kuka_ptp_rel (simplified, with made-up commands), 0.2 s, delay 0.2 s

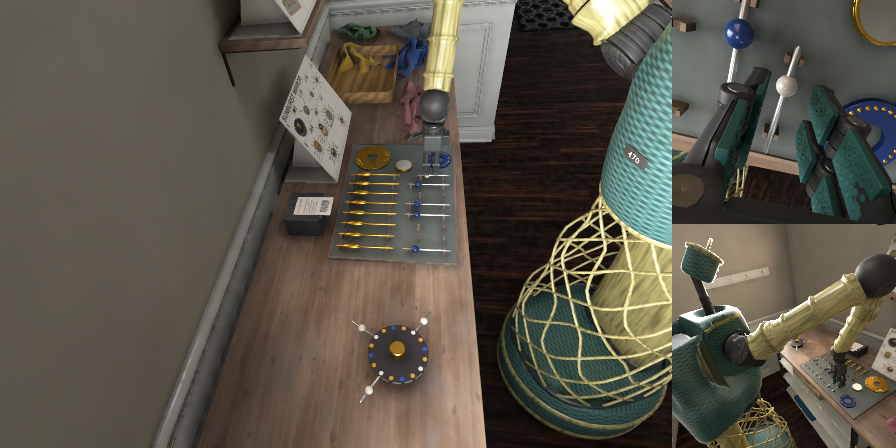R joints 141 49 -7 131 -98 -31 80, 468 -431 64, 0 -1 -100, -36 -93 1, 32. Torso joints 720. Camera 869 554 966, -4 -68 -73, -97 20 -13

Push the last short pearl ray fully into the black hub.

PTP_REL {A1 -2.52, A2 0.69, A3 1.15, A4 -0.77, A5 -2.51, A6 0.07, A7 1.87}
